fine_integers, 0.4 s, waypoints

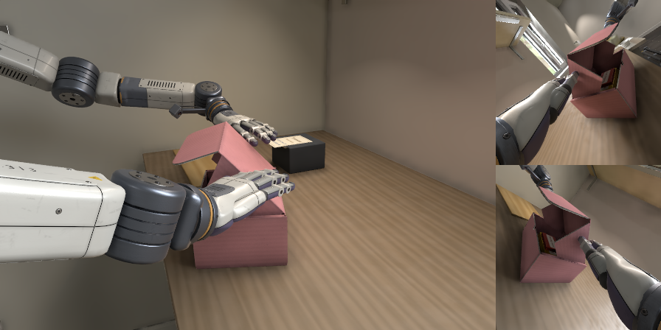R 627 -183 907, 34 34 -88, 62 62 48, 28, tips 55 104 74, 26 141 100, 5 153 102, -18 145 97, -40 123 85. L 699 126 909, 15 -46 -87, -28 83 -49, 28, tips 56 -104 74, 27 -141 100, 5 -153 102, -17 -145 97, -40 -123 85. Base. Camera 538 -648 1181, 21 92 -33, 97 -23 -4
62711,-18349,90747,10999,26490,6788,2755,5469,10446,7425,2639,14089,9970,458,15314,10215,-1783,14500,9729,-4005,12301,8532,69866,12556,90935,-4810,29259,-7606,2827,5570,-10394,7443,2745,-14140,9969,460,-15302,10189,-1747,-14515,9746,-3981,-12274,8503,0,0,0

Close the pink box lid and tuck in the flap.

60976,-19203,92589,11876,26132,6449,2936,5569,10346,7425,2638,14308,9652,431,15276,10224,-1780,14512,9715,-3939,12308,8496,69282,12610,89464,-4920,29340,-7321,2586,5549,-10398,7452,2605,-14046,9964,443,-15274,10184,-1720,-14494,9756,-3979,-12276,8500,-1,-2,0
